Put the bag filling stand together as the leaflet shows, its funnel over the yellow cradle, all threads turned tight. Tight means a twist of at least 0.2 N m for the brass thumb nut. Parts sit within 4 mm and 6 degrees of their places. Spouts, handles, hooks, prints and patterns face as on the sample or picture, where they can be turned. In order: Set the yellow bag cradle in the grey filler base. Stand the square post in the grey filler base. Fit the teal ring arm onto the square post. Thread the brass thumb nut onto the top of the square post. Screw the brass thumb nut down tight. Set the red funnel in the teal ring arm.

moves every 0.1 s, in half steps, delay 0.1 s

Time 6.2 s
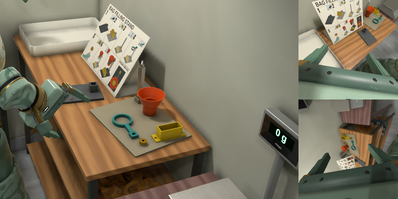C532 R463665486552567553440573466110e377658488 L388676735572563472461504408110e290652709

Re503520484 Le499524512
Re505520486 Le499524512
Re505518486 Le501524512
R498500500e505518488 L502500500e501524510
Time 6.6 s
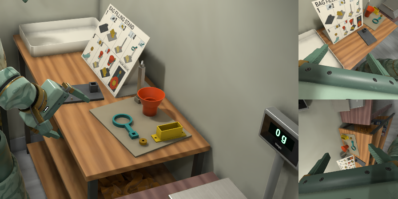C532 R463665486552567553440573467110e378663485 L388676735572563472461504408110e289657712

Re505516488 Le501524510
R500500500500498500500e507516487 L500500498e503524510
R500500500e509518489 Le503524510
Re507518491 Le505524510
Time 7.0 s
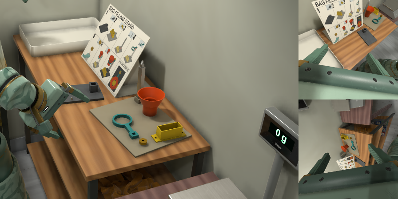C532 R463665486552567553441573466110e379667482 L388676735572563472461504408110e290663714

Re507516491 Le505524510
R500500502e507516491 L500502500e505524510
Re507516493 Le505524510
Re508514495 Le507520507
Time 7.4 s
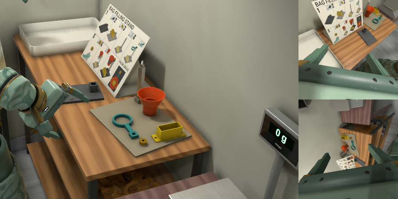C532 R463665486552567553441573466110e381670480 L388677735572563472461504408110e290668716

Re506512495 Le505516508
R500502500e506510495 Le505514506
R500502500e506510497 L500502498e505514506
Re504508498 Le506512503
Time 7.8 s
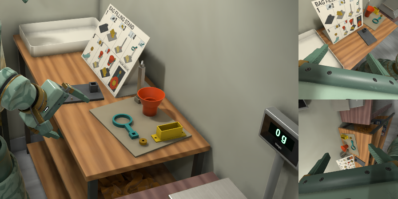C532 R463665486552567553441573466110e382672479 L388676735572563472461504408110e291671717

Re504508500 L500502500e504510504
Re504506500 Le504508504
R500502500e502506500 L500502500e502506504
Re502504500 Le502504504
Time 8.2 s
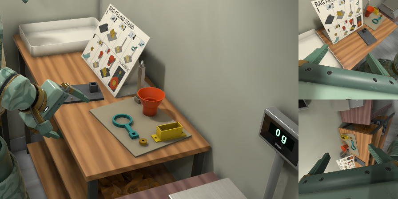C532 R463665486552567553441573466110e383673479 L388677735572563472461504408110e292673718

hold
hold
hold
R510512517496496496500
R523524536491492493494
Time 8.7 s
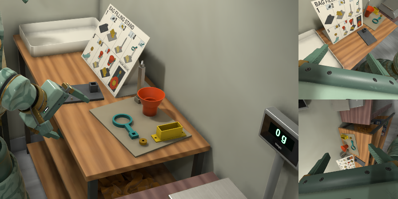C532 R463665486552567553441573466110e383674479 L388677735572563472461504408110e292674718

R537536555485486489500
R544544568479482488494
R551552578477480486500
R554554581476480484496
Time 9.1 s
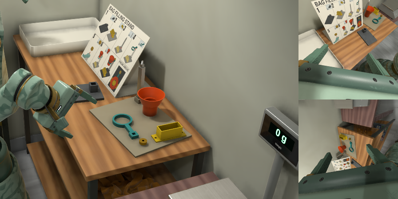C532 R470672496552569551449573454099e387679480 L388677735572563472461504408110e292674718

R554554581476478482500
R554554581474478482495
R554554581474480484500
R554554583476480484497
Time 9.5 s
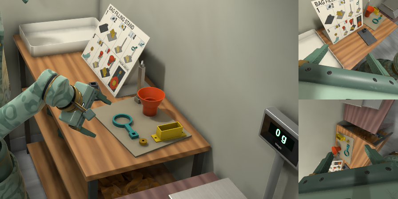C532 R481683513552572547466568435090e394685484 L388677735572563472461504408110e292674718

R554554583476478482500
R554554581476478482496e548514518
R554552579476480484500e552510519
R556554581476480484497e556508521
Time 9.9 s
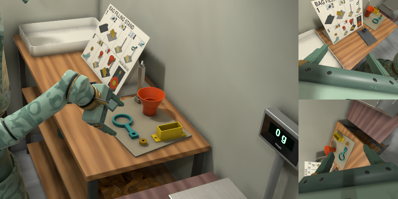C532 R494696533553574542487556418083e406688487 L388677735572563472461504408110e292674718

R556554581474480482500e559508527
R556554581474480482500e562520538
R555552579476480482500e559534553
R556554579476478484495e558544565
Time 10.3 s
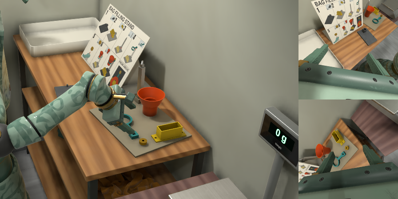C532 R504705547556574537503543410080e415689492 L388677735572563472461504408110e292674718

R556554581476478484500e553546575
R556554583476480484500e550546582
R556554583476480482500e546540584
R556554581476480482496e542532583
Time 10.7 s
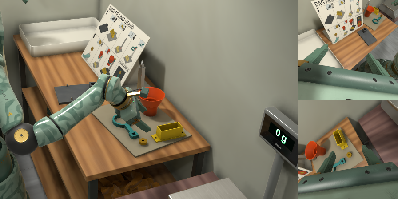C532 R516717564558574534521526406075e427698507 L388677735572563472461504408110e292674718

R553550577476480484500e538524581
R549546570479482486500
R537538557483486488500
R526528540487490491500
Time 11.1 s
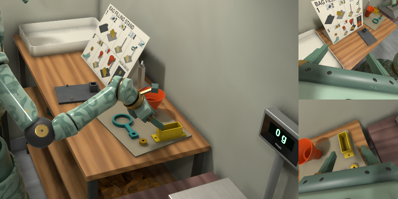C532 R528728582562572530538505408071e437703526 L388677735572563472461504408110e292674718

R514516519
R505506506
R500500500500500500500
hold
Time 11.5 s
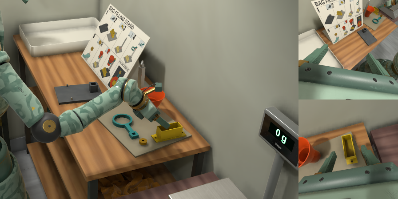C532 R530730586563572529541500409071e438704529 L388677735572563472461504408110e292674718

R500502500
R508516503
R519534508498498500500
R530548515
R536552519
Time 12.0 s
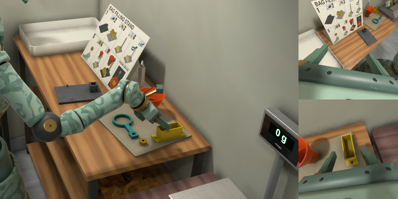C532 R532734587563572529542500409071e439704531 L388677735572563472461504408110e292674718

R532546515
R525532510500500500500
R515518507
R508508503
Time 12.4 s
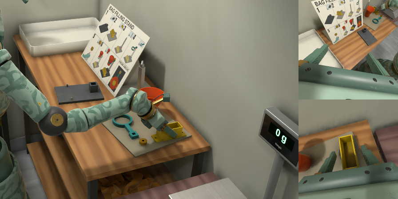C532 R539744590562573529542500409071e442703538 L388677735572563472461504408110e292674718

R502504502
hold
hold
R500498498500500500460
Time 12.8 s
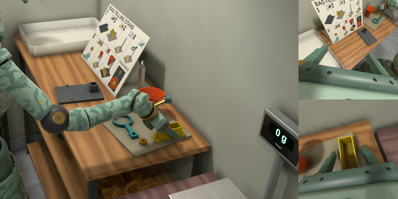C532 R540745591562573529543500409071e443702539 L388677735572563472461504408110e292674718

R500498498500500500460
R500498500500500500460
hold
R500500500
R500500500500500500460
R500500500500500500490
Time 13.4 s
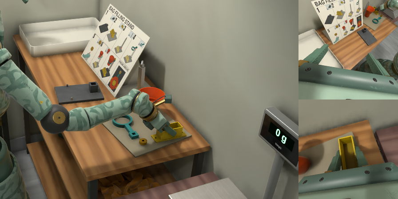C532 R540745591562573529542500409037e443702539 L388677735572563472461504408110e292674718

R500500500500500500490
R500500500500500500490
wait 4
R498478500
R490456501500498500500
R463448507500492500500e487506473
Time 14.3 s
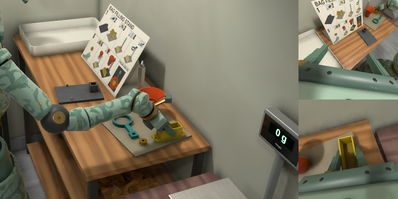C532 R540744591562573529543500410037e443702539 L388677735572563472461504408110e292674718

R429456515500482500500e472516460
R406474521500476500500
R394490526500472500500
R389502534500470502500
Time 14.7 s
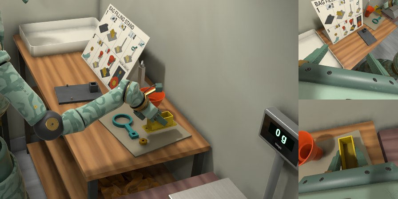C532 R525735594558572536553499416037e435705528 L388677735572563472461504408110e292674718

R387502541500466502500
R390502548500464502500e469510469
R390502552500462502500e472510478
R393502556500462502500e479508486
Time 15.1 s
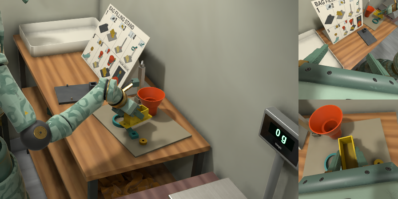C532 R502735603548573549572499430037e429708521 L388677735572563472461504408110e292674718

R395500558502460500500e485506491
R395502562502460500500e490508499
R397500564500460502500e495508507
R399500563500460502500e497508516
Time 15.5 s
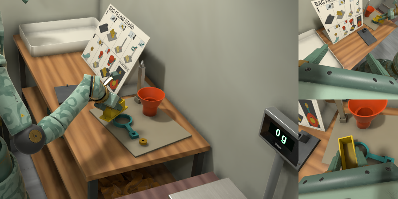C532 R484735613535572559586499449037e426709520 L388677735572563472461504408110e292674718

R401500563500460500500
R406500565502460500500
R410498567502460502500
R416500566500460502500e510512545
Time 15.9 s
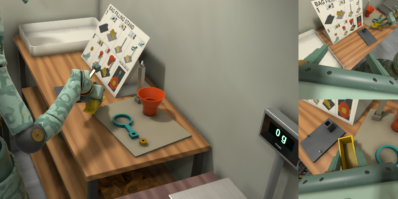C532 R464735626517572567597500475037e426710524 L388677735572563472461504408110e292674718

R418500568500460500500
R422498573500460500500e537492551
R432496573502462500500e584448540
R446496567502466502500e616406538
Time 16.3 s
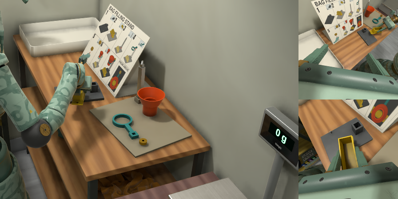C532 R447735641498572569600500504037e430712534 L388677735572563472461504408110e292674718

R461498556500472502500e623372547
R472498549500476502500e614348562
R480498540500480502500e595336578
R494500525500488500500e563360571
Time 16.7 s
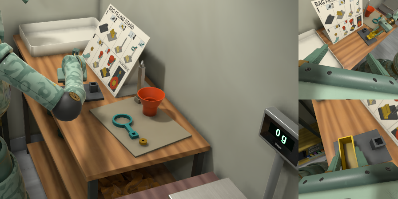C532 R436735655481572567596500527037e458680549 L388677735572563472461504408110e292674718

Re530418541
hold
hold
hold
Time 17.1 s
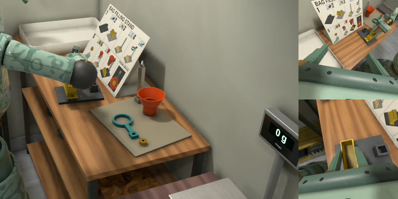C532 R436735657479572566595500531037e462670554 L388677735572563472461504408110e292674718

hold
R493510507500498498500
R485522509
R485528507500498498500
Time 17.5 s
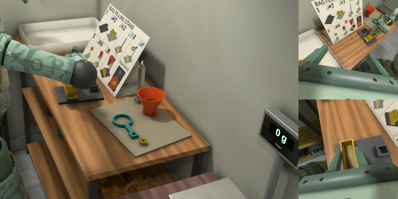C532 R435736658478572566595499532037e462670555 L388677735572563472461504408110e292674718

R492524505
R494524501
R494524499e497506508
R496522496
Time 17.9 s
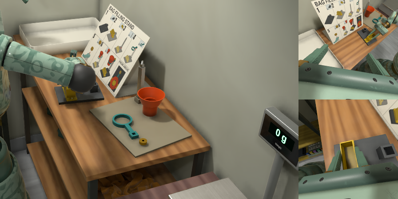C532 R434740659479572566595499532037e461674556 L388677735572563472461504408110e292674718

hold
hold
hold
R499504492e504488504
R505488489498500500500e510464503
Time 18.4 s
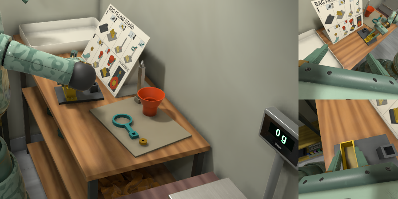C532 R434740659479572567595499531037e461673557 L388677735572563472461504408110e292674718

R509472489
R511462489
R509474489498502500500
R504488496
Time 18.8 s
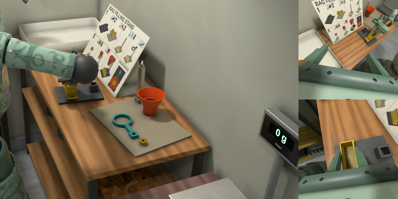C532 R435736658478572566595500532037e463666557 L388677735572563472461504408110e292674718

hold
hold
R491510507500498498500
R485520515498496496500
